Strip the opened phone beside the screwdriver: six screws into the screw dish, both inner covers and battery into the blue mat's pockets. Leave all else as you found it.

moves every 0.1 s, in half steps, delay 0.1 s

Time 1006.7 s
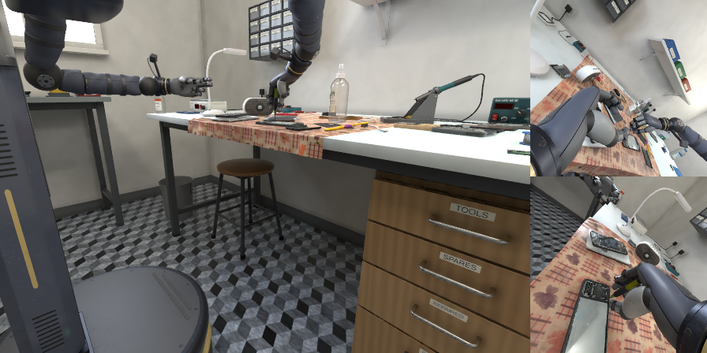C517 R508508494491599513447484584022t515529625i524566625m506566625r490541562l479540556e513443395 L442486519585500447447500415035t515478624i524428625m506428625r490460566l478461559e330483471

Ri500499500m500499500r500500502
R499518497497506501500l500500502
R498518499497524501500r500500502
R499518497497538501500l500500501
R499518497497536501500e517472485
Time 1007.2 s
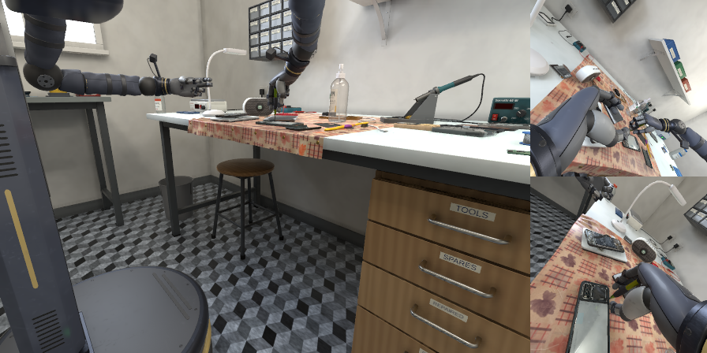C517 R508508494492599514458484589023t515527624i524566626m506566625r490541565l478540558e514443393 L441486520585500447447500415035t515478624i524428625m506428625r490460566l478461559e330483471

R499518497497532501500r500499501e515468495
R498518496497532501500l501499501
R496518495497530501500
R497518493497530501500e507470504
R497518493497530501500e502494497
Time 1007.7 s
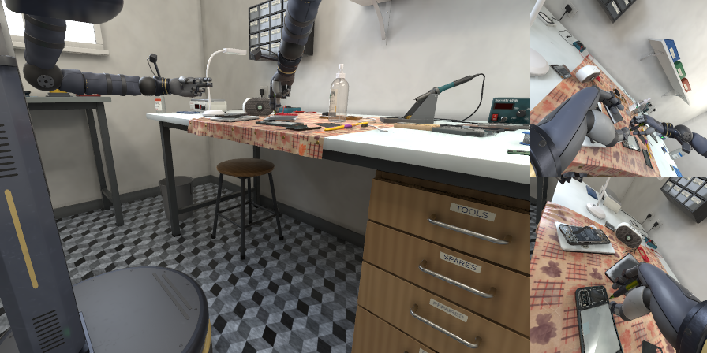C517 R508508494496599515487484598023t515527624i524565626m506566625r490540566l479539560e518433391 L442486519585500447447500415035t515478624i524428625m506428625r490460566l478461559e330483471

R496518495497530501500
R497518498497532501500
R499518497497534501500
R500518496497536501500
R499520497497550501500
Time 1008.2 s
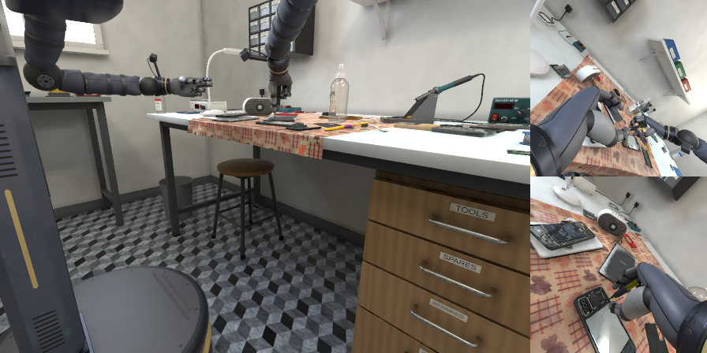C517 R507508494500599516517484597023t515527624i524565626m506566625r490540566l479539560e517438388 L442486519585500447447500415035t515478624i524428625m506428625r490460566l478461559e330483471

R498518499497570501500e466566512
R497518501498582499500e461560532
R497518501498584499500e454554549
R497518501497584501500e448546562
R499518502497584501500e442538572
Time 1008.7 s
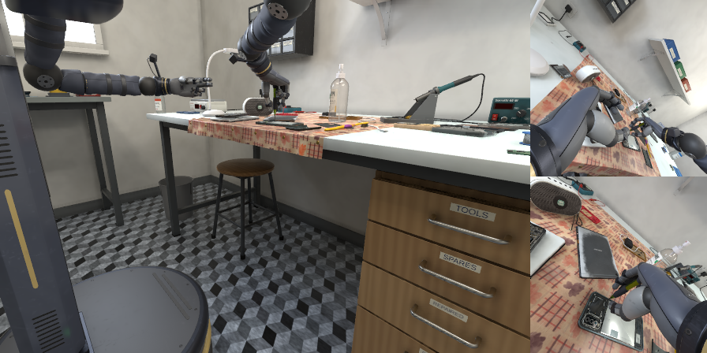C517 R507508494509599513574485565023t515527624i524565626m506566625r490540566l479539560e509452393 L442486519585500447447500415035t515478624i524428625m506428625r490460566l478461559e330483471

R498518503497584501500e435530579
R496518502497584501500e430520583
R497518501497572501500
R498518499497554501500
R499518497497532501500
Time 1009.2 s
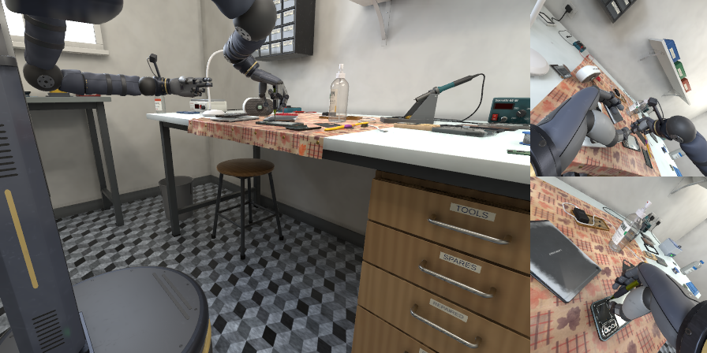C517 R507508495515599504599485500023t515527624i524565626m506566625r490540566l479539560e493458413 L441486520585500447447500415035t515478624i524428625m506428625r490460566l478461559e330483471

hold
R502516497497504501500
hold
hold
R499518497499500502500
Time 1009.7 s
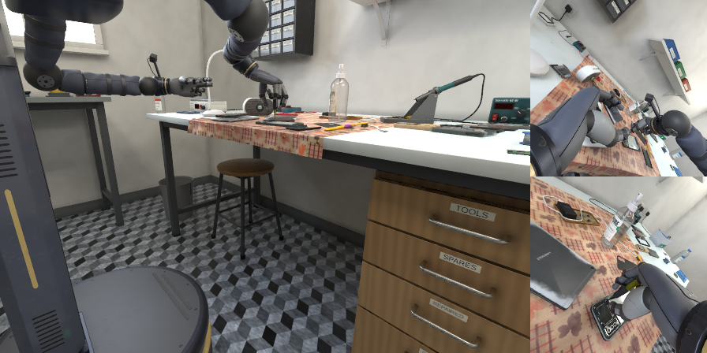C517 R507508495516599502598484490023t515527624i524565626m506566625r490540566l479539560e489458417 L442486519585500447447500415035t515478624i524428625m506428625r490460566l478461559e330483471

hold
hold
R501518498
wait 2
Rt500504500i500495500m500495500
Rt500505500
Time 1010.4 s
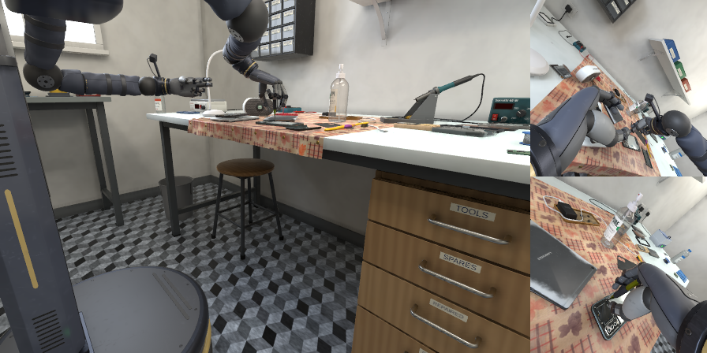C517 R507508495516599502598484490023t515527624i524565626m506566625r490540566l479539560e489458417 L441486519585500447447500415035t515478624i524428625m506428625r490460566l478461559e330483471

Ri500494500m500495500
Rt500504500i500494500m500495500
Rt500504500i500495500m500495500
Rt500504500m500495500
Rt500504500
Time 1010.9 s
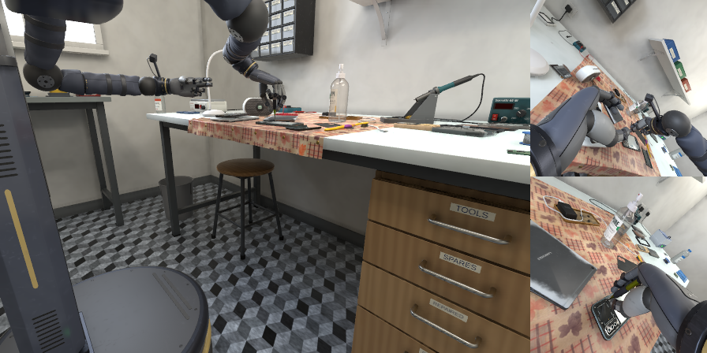C517 R507508495516599502598484490008t515534624i524557626m506558626r490540566l479539560e489458417 L441486519585500447447500415035t515478624i524428625m506428625r490460566l478461559e330483471

Rt501503499i499496499m500498499
Rt501509496i499493497m500496497r500501498l500500498
Rt502514494i498491496m500493496r500500497
R501516498t502514495r500500497l501500497
R500508500t502514495i498492497m499494497r500500497
R500502500t502515495i498491497r500500497l501501497
R500498500r500500497
R500494500r500500497l500500498
